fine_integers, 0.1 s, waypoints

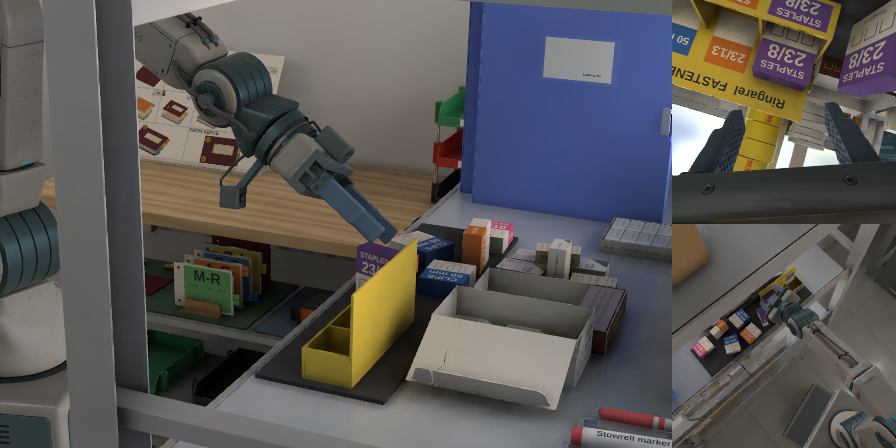R 565 -213 110, 76 -31 -57, 12 93 -35, 66. Base. Camera 662 -1321 498, -12 94 -33, 99 13 2
56532,-21326,11038,-524,22137,-4639,6621,0,0,0

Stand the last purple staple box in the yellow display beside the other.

56760,-21175,11296,-1121,22373,-4346,6621,-47,0,0
